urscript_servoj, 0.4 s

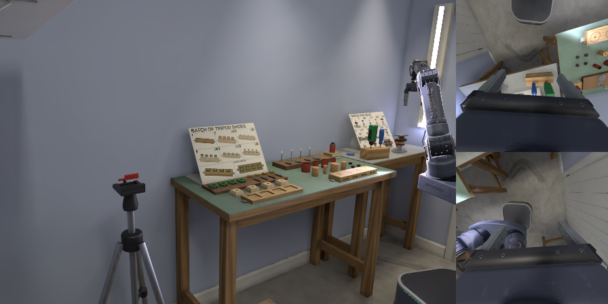R joints 79 -15 67 73 -2 107 -21, 342 -293 430, 5 6 -100, 13 -99 -5, 110. L joints -39 30 -4 57 -15 104 33, 445 36 382, 0 0 -100, 0 100 0, 110. Torso joints 516. Base. Camera -1275 1604 548, 94 -24 -23, -24 -97 2
servoj([1.3800, -0.2634, 1.1688, 1.2696, -0.0327, 1.8661, -0.3620]) # right
rq_move(0) # right
servoj([-0.6832, 0.5208, -0.0695, 1.0028, -0.2561, 1.8194, 0.5811]) # left
rq_move(0) # left
set_torso([0.516])
set_base([0.000, 0.000, 0.0000])

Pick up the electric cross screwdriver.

servoj([1.1280, -0.1655, 0.9764, 1.3544, 0.0236, 1.7341, -0.6245]) # right
servoj([-0.6834, 0.5212, -0.0696, 1.0014, -0.2564, 1.8205, 0.5809]) # left
